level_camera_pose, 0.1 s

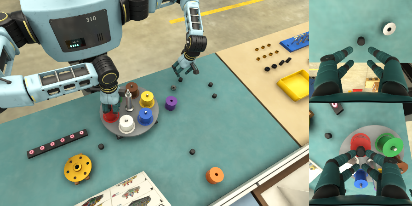R -123 650 385, -1 100 2, 6 -2 100, 17, tips 19 -16 131, 19 18 131, -19 10 128, -19 -10 128. L 192 721 662, -10 98 18, -89 0 -45, 33, tips 19 24 131, 19 -24 131, -19 -24 131, -19 25 131. Base. Camera 783, 6 84 53, 100 -7 0
R469662346499600502506498600017t500500500i500500500m500500500r500500500 L548680415490598518411500455033t500500500i500500500m500500500r500500500 B500500500

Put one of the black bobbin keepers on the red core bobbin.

R469665346499600502506499600003t500505499i500492497 Li500499500r500501500
